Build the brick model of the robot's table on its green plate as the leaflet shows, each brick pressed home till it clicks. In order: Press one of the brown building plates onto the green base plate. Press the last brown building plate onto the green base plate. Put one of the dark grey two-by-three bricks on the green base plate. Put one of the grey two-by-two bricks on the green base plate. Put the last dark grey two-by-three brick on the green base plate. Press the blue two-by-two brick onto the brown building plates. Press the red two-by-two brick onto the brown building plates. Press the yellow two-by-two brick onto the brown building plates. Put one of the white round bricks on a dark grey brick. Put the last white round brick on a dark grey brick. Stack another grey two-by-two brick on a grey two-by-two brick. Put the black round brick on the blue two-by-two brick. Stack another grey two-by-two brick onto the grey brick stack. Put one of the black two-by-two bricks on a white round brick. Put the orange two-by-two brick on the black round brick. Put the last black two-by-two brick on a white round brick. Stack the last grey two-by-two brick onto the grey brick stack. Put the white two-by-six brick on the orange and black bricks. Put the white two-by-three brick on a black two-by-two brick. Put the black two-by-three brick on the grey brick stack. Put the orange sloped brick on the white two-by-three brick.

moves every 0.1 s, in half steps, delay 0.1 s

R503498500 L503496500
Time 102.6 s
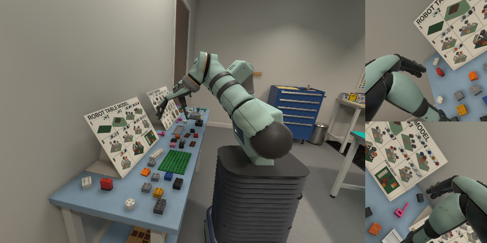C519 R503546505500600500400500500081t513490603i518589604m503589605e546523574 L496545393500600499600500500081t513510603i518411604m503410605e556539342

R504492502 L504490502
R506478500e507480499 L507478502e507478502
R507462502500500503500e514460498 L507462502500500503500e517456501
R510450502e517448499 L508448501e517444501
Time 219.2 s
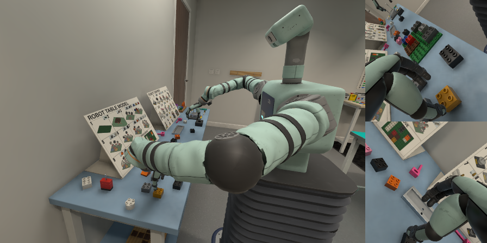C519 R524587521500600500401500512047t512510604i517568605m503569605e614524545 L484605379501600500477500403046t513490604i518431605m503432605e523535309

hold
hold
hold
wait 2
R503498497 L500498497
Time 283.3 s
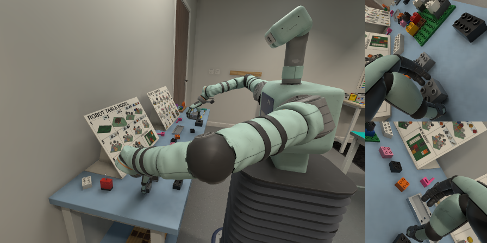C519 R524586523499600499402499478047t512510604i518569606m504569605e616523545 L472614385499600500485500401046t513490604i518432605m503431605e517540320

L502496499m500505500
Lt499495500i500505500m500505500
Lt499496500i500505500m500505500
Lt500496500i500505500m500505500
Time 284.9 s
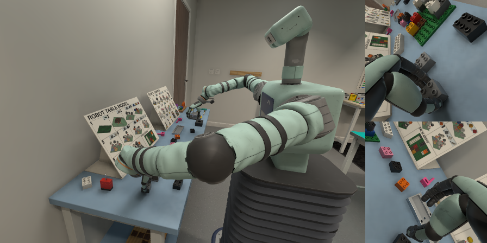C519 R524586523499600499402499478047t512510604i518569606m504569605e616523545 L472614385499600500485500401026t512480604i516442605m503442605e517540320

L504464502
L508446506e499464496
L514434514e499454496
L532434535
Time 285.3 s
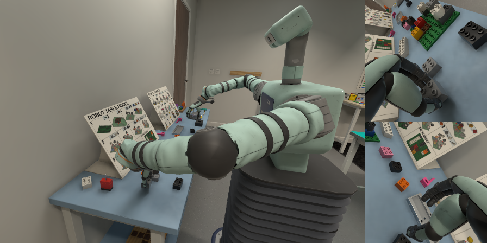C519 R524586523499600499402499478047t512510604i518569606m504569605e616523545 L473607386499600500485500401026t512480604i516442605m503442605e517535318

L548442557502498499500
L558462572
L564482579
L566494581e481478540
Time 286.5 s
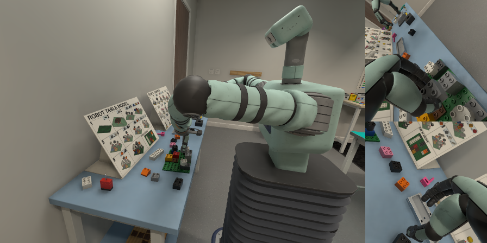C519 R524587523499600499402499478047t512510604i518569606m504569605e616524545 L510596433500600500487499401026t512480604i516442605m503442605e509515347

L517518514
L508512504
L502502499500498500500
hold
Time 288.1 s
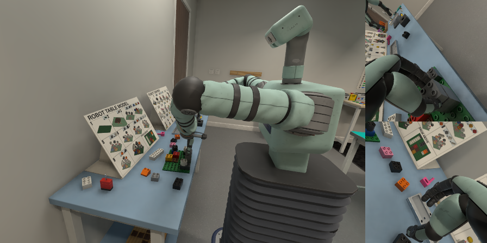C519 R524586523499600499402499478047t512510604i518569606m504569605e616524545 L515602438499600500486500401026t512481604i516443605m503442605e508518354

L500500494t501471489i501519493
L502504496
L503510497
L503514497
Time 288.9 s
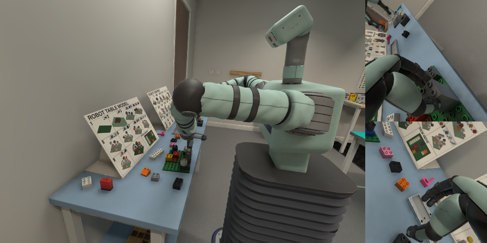C519 R524586523499600499402499478047t512510604i518569606m504569605e616524545 L515604438499600500486500401025t511481604i518443605m503443605e508519354

L502498496
L502498496
hold
hold
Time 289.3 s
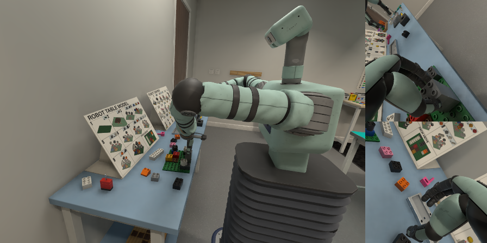C519 R524587523499600499402499478047t512510604i518569606m504569605e616524545 L515603438499600500486500401026t512481604i518443605m503442605e508519354

R492500488502506499500 L503498497t501485497i500509498m500505499
R483506477502512499500 Lt500501500i500501500m500501500
R472512466500516500500 Li500499500m500499500
R464516457500522500500 L502496496t500501500i500499500m500498500
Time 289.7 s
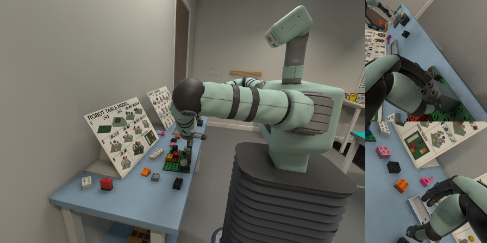C519 R521588520500600500401500484047t512510604i518569606m504569605e614527546 L515603438499600500486500401028t512483604i518442605m503442605e508518354

R455520449501526502500 L502482496t500501500i500498500m500498500
R447522443501530502500 L502466496t500502500i500498500m500497500
R444524437501532502500 L502448493502494499500t500508500i500491500m500492500
R444524437501534502500 L499434483502486499500e511442483
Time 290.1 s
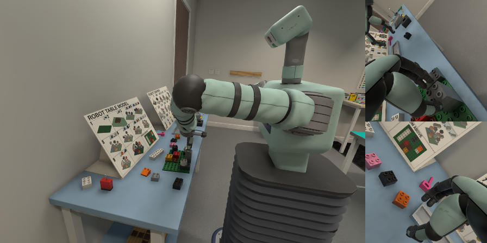C519 R510594509500600500400500505047t512510604i518569606m504569605e601542544 L515598437500600500486500401033t512484604i518439605m503439605e508516353

R444524437501532502500 L491432458500478500500t501505500e517436462
R447526440501532502500 L483440433500474500500
R454524445503528500500 L476462416500472500500t501500500
R463522456502522499500 L473486405499472498500
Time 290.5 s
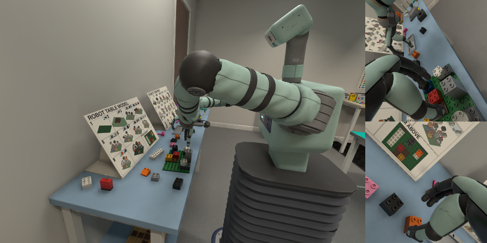C519 R498600497500600500404500530047t512510604i518569606m504569605e583556535 L511585427499600501504501400046t512490604i518432605m503432605e512503343

R475520471500516500500 L470496402499472498500
R489518483501510502500 L471500404500472500500
R498510494 L473502403500472500500m501499500
L471502404497472500500
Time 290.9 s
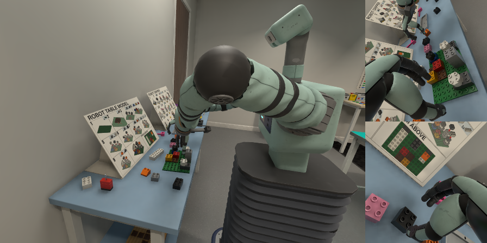C519 R493604491500600500408500540047t512510604i518569606m504569605e574562528 L504584405500600501525501403046t513490604i518432605m503432605e519502323

R503498500 L471502404497472500500
L470502405500472500500
L470500405500472500500e551498446
L468500404497470500500e549496456
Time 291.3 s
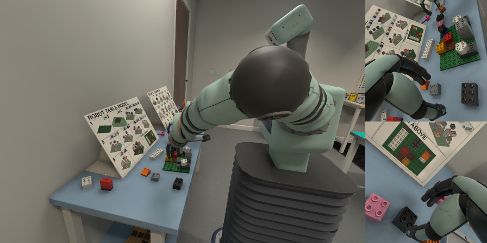C519 R493605491500600500408500539047t512510604i518569606m504569605e574562527 L497585384500600501546501411046t513490604i518432605m504431605e530503306

L470500405497470500500
L470498405500472500500
L468500404500472500500
L471500407497472500500
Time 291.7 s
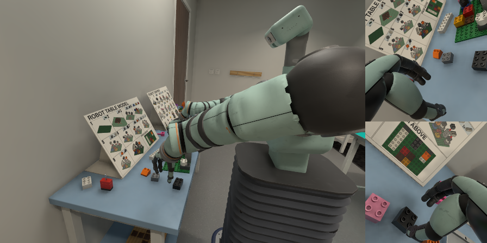C519 R493605491500600501408500539047t512510604i518569606m504569605e574563528 L490586363500600501564501423046t513490604i518432605m504431605e542504296

L474500417497476500500
L479498432498480501500
L484498450498484501500
L489498465500488500500
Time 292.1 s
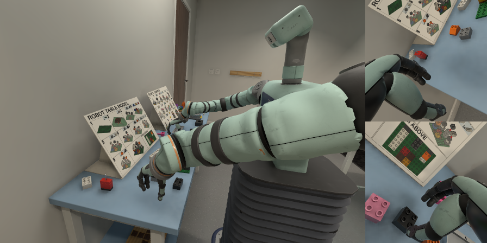C519 R493605491500600501408500539047t512510604i518569606m504569605e574563528 L484586346500600501577500436046t513490604i518432605m504431605e550505290

L496496483
L500496494
L501496502498500501500
L501496502
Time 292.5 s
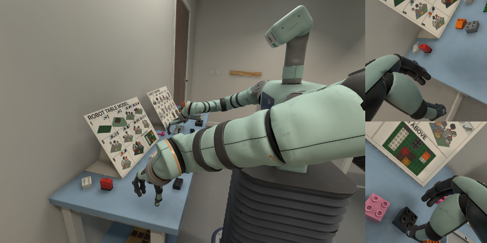C519 R493605491500600501408500539047t512510604i518569606m504569605e574563528 L483586342500600501579500439046t513490604i518432605m504431605e552506289

hold
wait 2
L503496503
R503498503
hold
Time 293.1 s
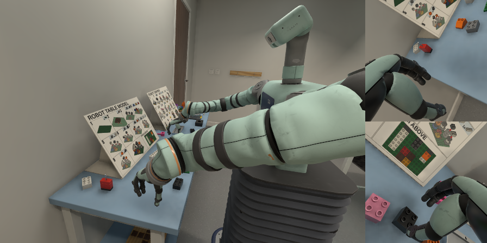C519 R493605491500600501408500539047t512510604i518569606m504569605e574563528 L483586342500600500579500439046t513490604i518432605m504431605e552506289

hold
hold
R500506500
R500518500497500500500
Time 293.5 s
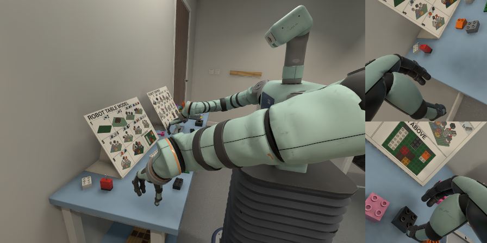C519 R493605491500600501408500539047t512510604i518569606m504569605e574563528 L483586343500600500579500439046t513490604i518432605m504431605e552506289

R502528499
R503534500
R503530500
R503520500
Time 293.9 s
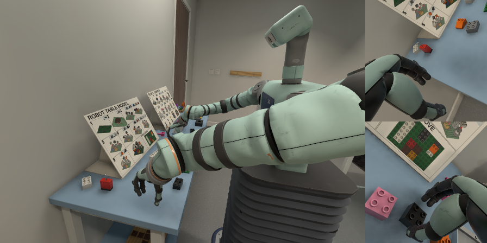C519 R493612491501600499408501539047t512510604i518569606m504569605e575566526 L483586343500600500579500439046t513490604i518432605m504431605e552506289

R503510500
hold
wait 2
Rt500506500i500495500m500495500
hold
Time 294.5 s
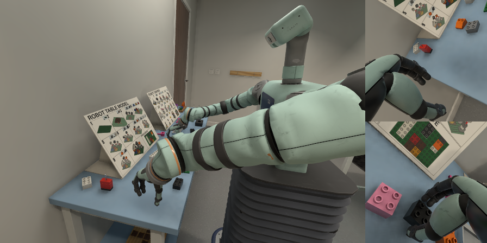C519 R493614491500600499408501539047t512510604i518569606m504569605e576567526 L483586343500600500579500439046t513490604i518432605m504431605e552506289

Ri500495500m500495500
Rt500504500i500494500m500495500
Rt500504500i500494500m500495500
Rt500504500i500494500m500495500
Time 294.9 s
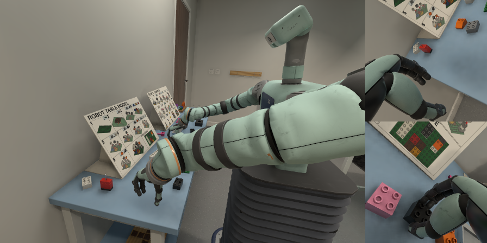C519 R493614491500600499408501539035t512515604i518562606m504563605e575567526 L483586343500600500579500439046t513490604i518432605m504431605e552506289

Rt500504500i500494500m500494500
Rt500499500i500499500m500494500
Rt501510498i500492498m500497499
Rt502523494i499486495m500495497
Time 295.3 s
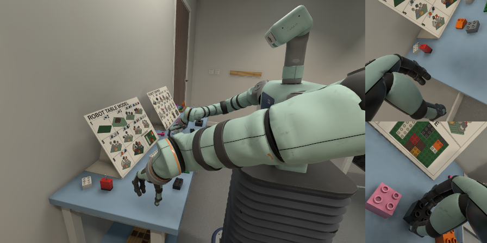C519 R493614491500600499408500539029t512516605i518558606m504558606e575567526 L483586343500600500579500439046t513490604i518432605m504431605e552506289

Rt503532489i499481493m500492496
Rt503530489
R503488500t503530489i499480493m500490497
R506476500
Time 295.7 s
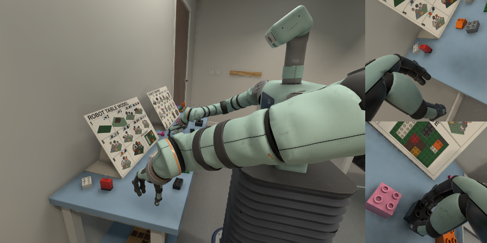C519 R493614491500600499408501539026t512519604i518557605m504558605e576567526 L483586343500600500579500439046t513490604i518432605m504431605e552506289

R522474495500496500500m500490496
R547480487500492500500
R559482471500488500500 L504496502
R557474447500486500500
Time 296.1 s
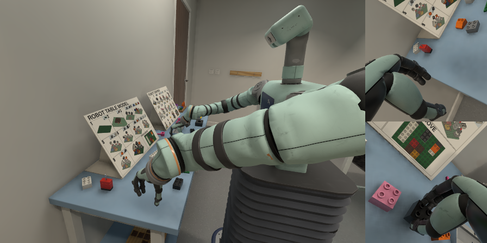C519 R498610489500600500407500537026t512519604i517557605m503557605e578566528 L483586343500600500579500439046t513490604i518432605m504431605e552506289

R546464427500486500500
R533460418500484497500e467498483
R524458414500484497500
R520456415499484498500
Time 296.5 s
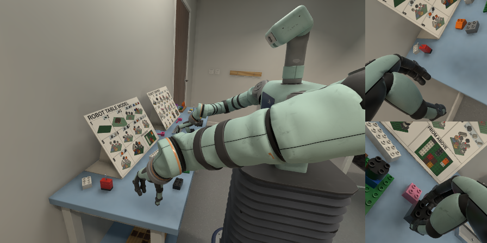C519 R508603475500600500403500526026t512519604i517557605m503557605e577566528 L483586343500600500579500439046t513490604i518432605m504431605e552506289

R518458419499486498500
R517466430500488500500
R513482450500490500500
R508502472
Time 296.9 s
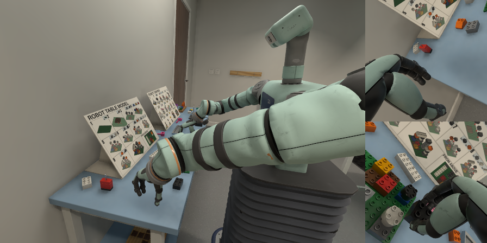C519 R511595457500600500401500515026t512519604i517557605m503557605e567566520 L483586343500600500579500439046t513490604i518432605m504431605e552506289

R505508488499498498500
hold
R503498500498498501500
hold
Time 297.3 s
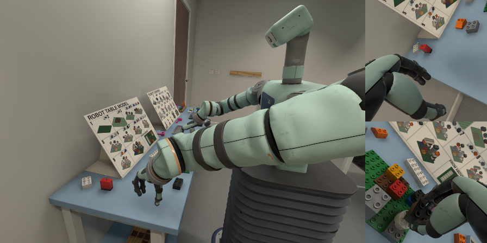C519 R512596453501600500401501513026t512519604i517557605m503557605e565567517 L483586343500600500579500439046t513490604i518432605m504431605e552506289

hold
R501510502497500503500
R500524503494498502500
R501524504494498502500
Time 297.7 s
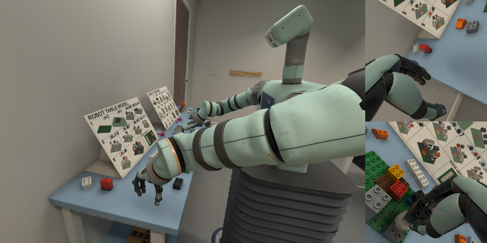C519 R512597453500600499401500512026t512519604i517557605m503557605e566568518 L483586343500600500579500439046t513490604i518432605m504431605e552506289

R503516503
R503510500
R503506497
R504504502
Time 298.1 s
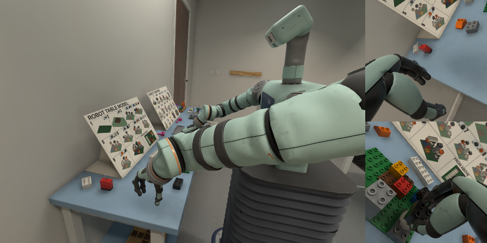C519 R512602453499600496401499511026t512519604i517557605m503557605e569571518 L483586343500600500579500439046t513490604i518432605m504431605e552506289

R504500505
R501500504t502529489m501490497
R498500504
R498500501
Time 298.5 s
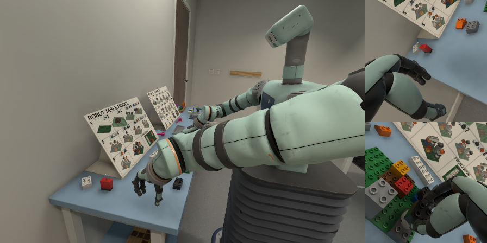C519 R512602453499600496401499511026t512519604i517557605m503557605e570571519 L483586342500600500579500439046t513490604i518432605m504431605e552506289

R500500497
R502506499
R503510500
R504514502
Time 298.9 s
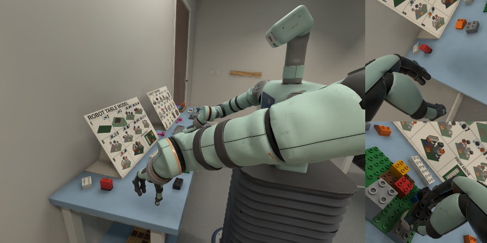C519 R512603453499600496401499511026t512519604i517557605m504557605e569571518 L483586343500600500579500439046t513490604i518432605m504431605e552506289

R503516503
R501512502
hold
R503504500
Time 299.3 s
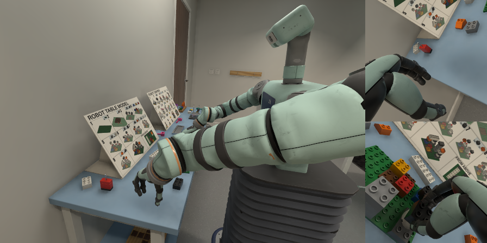C519 R512604453498600496401499512026t512519604i517556605m504557605e570572518 L483586342500600501579501439046t513490604i518432605m504431605e552506290

R503498500
R503498500
hold
hold
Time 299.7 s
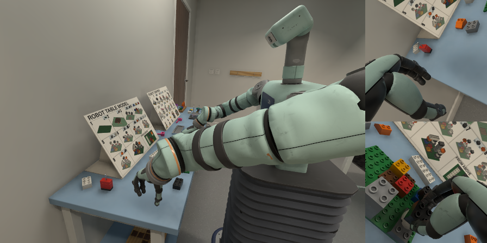C519 R512603453499600496401499511026t512519604i517557605m504557605e570572518 L483586343500600500579500439046t513490604i518432605m504431605e552506290

Rt502516496i500490497m500495498
Rt500499500i500499500m500499500
Ri500501500m500501500
Rt500499500i500501500m500501500
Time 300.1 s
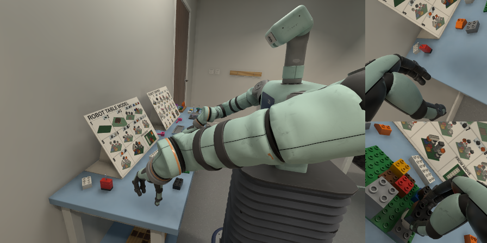C519 R512603453499600496401499511028t512517604i517558606m504558605e570572518 L483586343500600500579500439046t513490604i518432605m504431605e552506289

R503498500t500499500i500502500m500502500
Rt500498500i500502500m500503500
Rt500493500i500509500m500509500
Rt501493500i500509500m500509500
Rt501495500i501507500
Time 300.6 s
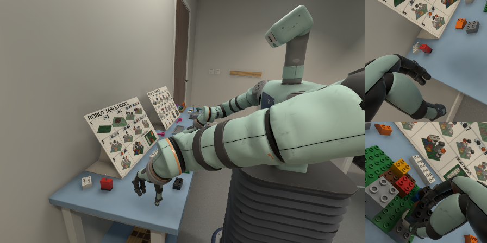C519 R512603453499600496401499511036t512514604i517562606m504562606e570572518 L483586343500600500579500439046t513490604i518432605m504431605e552506289

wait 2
Rt500501500
Rt500501500
hold
R501490502
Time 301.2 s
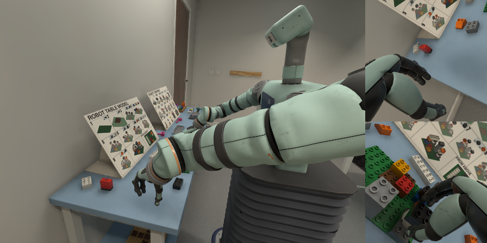C519 R512603453499600496401499511046t513510604i518569606m504569605e570572518 L483586343500600500579500439046t513490604i518432605m504431605e552506289

R501476502
R500470513500498500500
R494470534502494499500
R488478557503492500500
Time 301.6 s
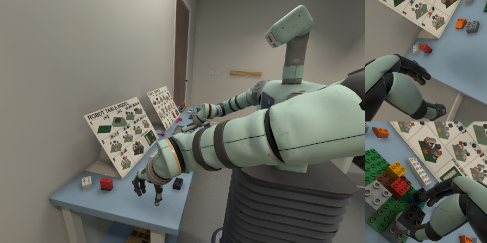C519 R511599455499600496401500510046t513510604i518569606m504569605e569570519 L483586343500600500579500439046t513490604i518432605m504431605e552506289

R484492577501488502500
R481502586500486500500
R480506591502486499500
R478506589503486500500
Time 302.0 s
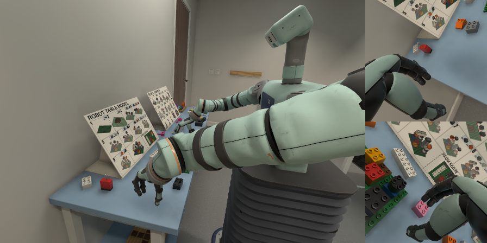C519 R507598472500600498400500501046t513510604i518569606m504569605e577563529 L483586343500600500579500439046t513490604i518432605m504431605e552506289

R480508588501486502500
R480508588501486502500
R480508588503486500500
R480508582503486500500
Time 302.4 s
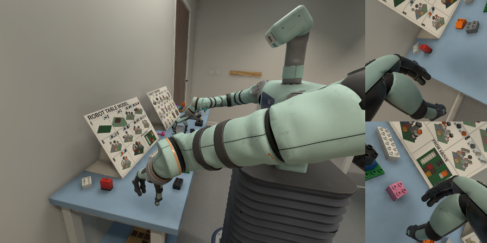C519 R502600492500600499401500490046t513510604i518569606m504569605e586556536 L483586343500600500579500439046t513490604i518432605m504431605e552506289

R484508571503488500500
R489510552501492502500
R495514531501496502500
R499512514500498500500
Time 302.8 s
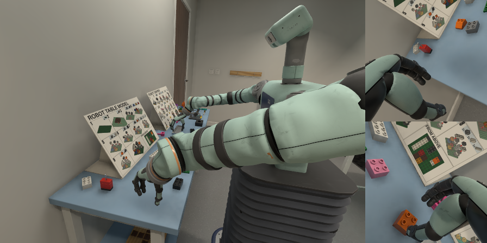C519 R498603506500600500402500482046t513510604i518569606m504569605e589553539 L483586343500600500579500439046t513490604i518432605m504431605e552506289

hold
hold
R503498500
hold
R502502499
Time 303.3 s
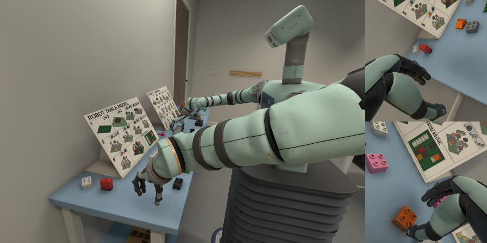C519 R498605507500600500402500481046t513510604i518569606m504569605e589554539 L483586343500600500579500439046t513490604i518432605m504431605e552506289

R502512496501498502500
R502524496
R502534499
R502534499
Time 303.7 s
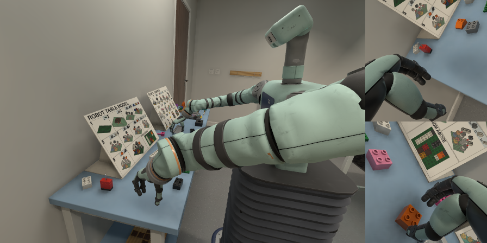C519 R498609506499600500402500480046t513510604i518569606m504569605e589556538 L483586343500600500579500439046t513490604i518432605m504431605e552506289

R503526500
R502514499
R502504499
hold
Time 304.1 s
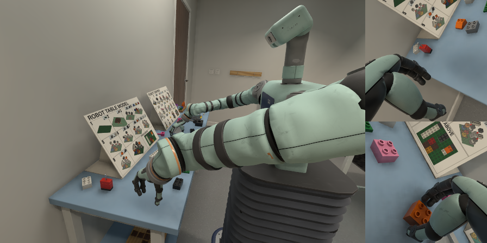C519 R498614506499600500402499480046t513510604i518569606m504569605e589559536 L483586343500600500579500439046t513490604i518432605m504431605e552506289

hold
Rt500503500i500497500m500497500
Rt500505500i500495500m500495500
Rt500505500m500495500
Rt500504500i500494500m500495500
